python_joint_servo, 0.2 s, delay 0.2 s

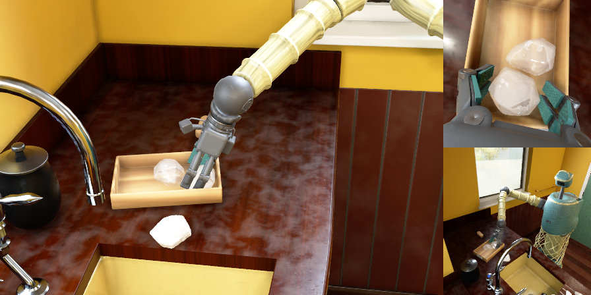R joints 115 36 55 98 86 54 60, 876 -162 27, 42 3 -91, 6 -100 0, 92. Torso joints 589. Camera 565 1068 857, 17 -84 -51, -98 -17 -3
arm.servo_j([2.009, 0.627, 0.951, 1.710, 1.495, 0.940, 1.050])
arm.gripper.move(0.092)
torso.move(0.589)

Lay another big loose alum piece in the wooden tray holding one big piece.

arm.servo_j([2.009, 0.627, 0.951, 1.712, 1.493, 0.939, 1.052])
arm.gripper.move(0.103)
